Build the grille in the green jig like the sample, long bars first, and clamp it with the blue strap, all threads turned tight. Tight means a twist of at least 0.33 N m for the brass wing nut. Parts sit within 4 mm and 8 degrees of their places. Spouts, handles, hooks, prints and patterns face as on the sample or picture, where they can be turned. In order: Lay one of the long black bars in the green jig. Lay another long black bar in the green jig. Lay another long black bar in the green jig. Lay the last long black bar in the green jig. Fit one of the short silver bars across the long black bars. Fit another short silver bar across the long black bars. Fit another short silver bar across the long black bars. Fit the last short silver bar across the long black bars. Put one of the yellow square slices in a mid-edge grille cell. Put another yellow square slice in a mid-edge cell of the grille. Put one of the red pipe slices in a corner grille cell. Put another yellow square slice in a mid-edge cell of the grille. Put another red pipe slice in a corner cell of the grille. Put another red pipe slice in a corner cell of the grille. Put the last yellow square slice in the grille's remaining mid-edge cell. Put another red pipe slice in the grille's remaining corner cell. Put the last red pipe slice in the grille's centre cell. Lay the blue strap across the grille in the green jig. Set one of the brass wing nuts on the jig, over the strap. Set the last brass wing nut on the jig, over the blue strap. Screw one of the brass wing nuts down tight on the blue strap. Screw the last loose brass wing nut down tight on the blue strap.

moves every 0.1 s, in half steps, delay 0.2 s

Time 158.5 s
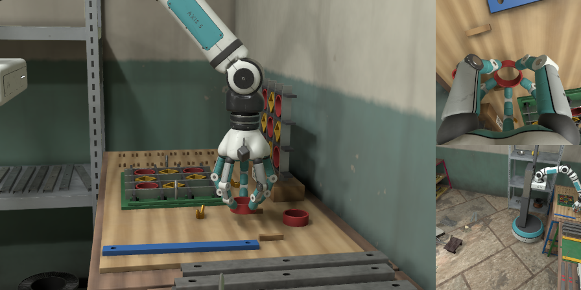C513 R514589516500600500447500585048t500467646i532490645m519526645r482525645l469490645e440457528

R454488591
R454490591
R454492591
R454494591i488505495
R456500588
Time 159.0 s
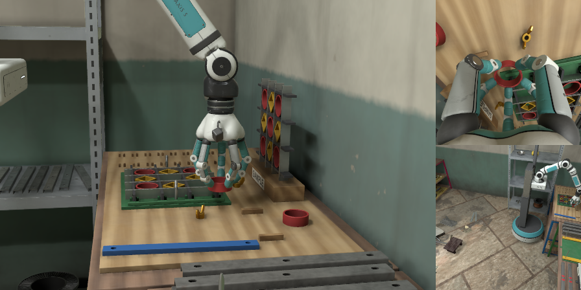C513 R502585541500600500447501585048t500467646i532490645m519526645r482525645l469490645e434446541

R460504580
R469510565
R476512546
R486512524
R494508508
